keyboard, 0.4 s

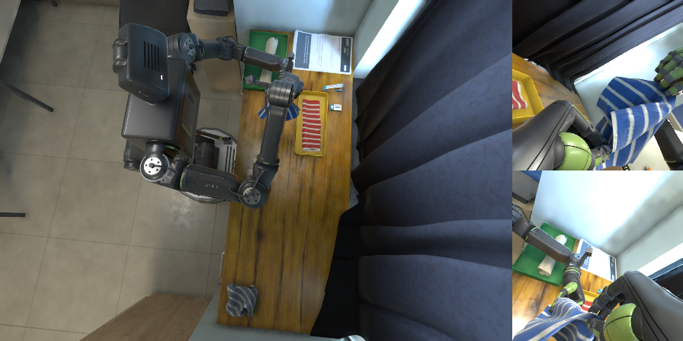R 94 836 440, -1 100 -1, 40 1 92, 0, tips 16 41 123, 21 56 126, 4 54 125, -13 50 122, -28 52 109. L 77 989 484, -68 -23 -70, -72 0 70, 0, tips 15 -38 125, 20 -50 125, 4 -48 126, -12 -47 122, -28 -49 109. Base. Camera 1922, 0 98 20, 100 0 0

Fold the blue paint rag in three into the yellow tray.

R> a1 r2 s2 i1 e2 j2 L> d3 r19 w3 i6 q2 l5
